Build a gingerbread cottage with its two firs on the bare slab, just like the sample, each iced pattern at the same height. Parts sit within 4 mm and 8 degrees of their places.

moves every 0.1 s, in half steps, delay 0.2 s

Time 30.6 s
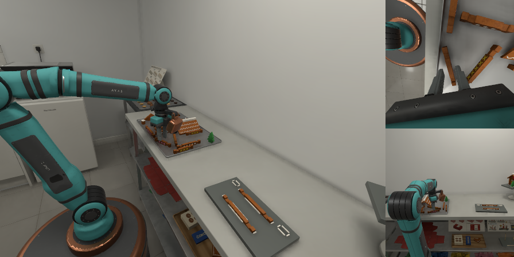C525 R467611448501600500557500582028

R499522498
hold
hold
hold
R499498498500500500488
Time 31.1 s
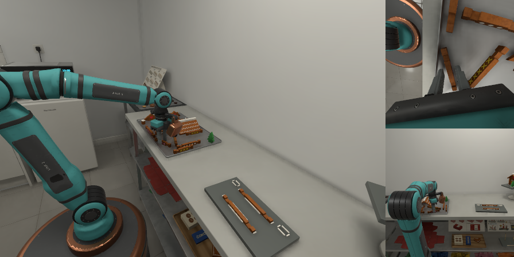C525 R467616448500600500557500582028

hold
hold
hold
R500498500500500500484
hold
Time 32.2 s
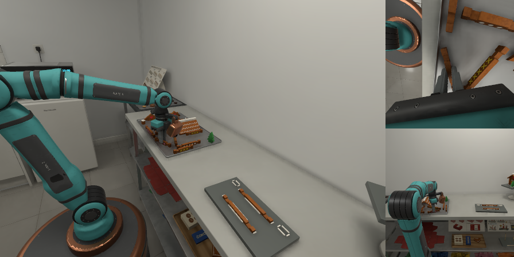C525 R467615448500600500557500582011

R560442428500466500500
R580466406500462500500
R589482392500464500500
R594492386499464498500
R595496385497466499500
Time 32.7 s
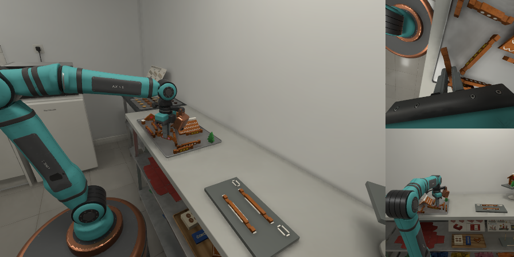C525 R475603439500600501543499590011

R597498385497466499500
R597500385498466499500
R597500385498466499500
R597500385498466498500
R596498384498466498500
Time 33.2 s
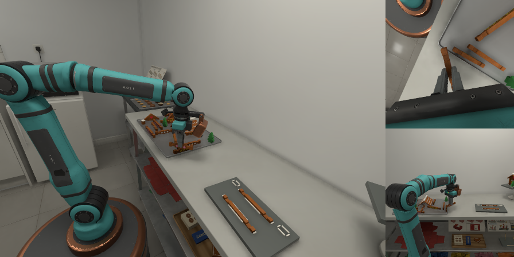C525 R495602416500600501520499598011

R597500384498466498500
R596498385498466498500
R596500384498466500500
R595500384498466500500
R595500384498466500500
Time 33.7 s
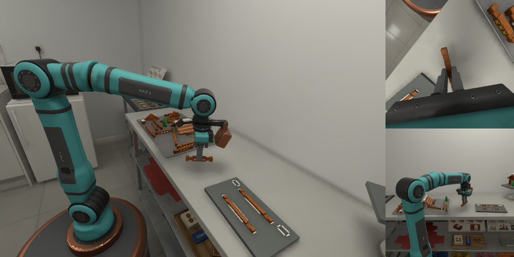C525 R515602393500600500496500600011

R595500386500464498500
R590504391500464498500
R582514401499462498500
R566524422498466499500
R542532449498472499500
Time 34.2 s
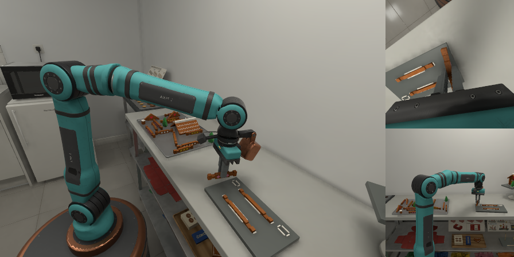C525 R535603370500600501471499596011

R522528473
R508518488
hold
R498500499500498500500
hold
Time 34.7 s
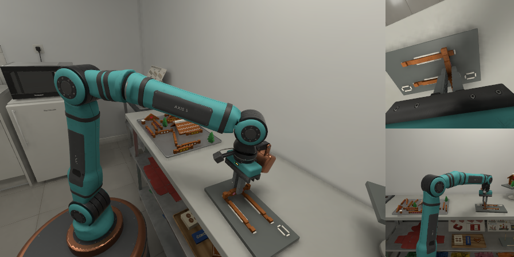C525 R544608359500600500455500589011

hold
R496508498
R496518500
R496524500
R497524501
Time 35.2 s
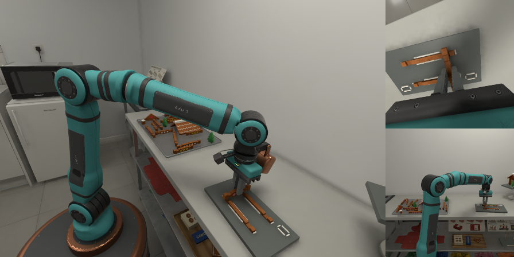C525 R544609359500600500454500589011

R498516499
hold
hold
hold
R496500498500500500513
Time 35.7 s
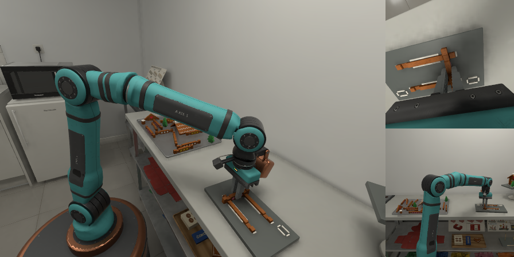C525 R544613359500600500454500589011

hold
hold
hold
R496480503
R496452507
R488430528
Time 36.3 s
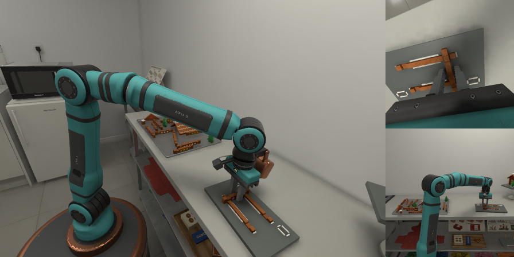C525 R544613359500600500454500589024

R473424560500498500500
R458436593
R448454617
R445472627500498500500
R444480631
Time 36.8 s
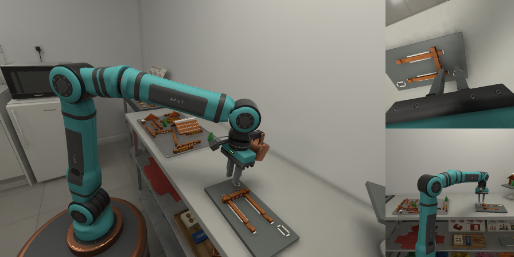C525 R540601369500600500453500588024

R444484631
R443486633501498498500
R442486633
R442486632503498499500
R444486631502498501500
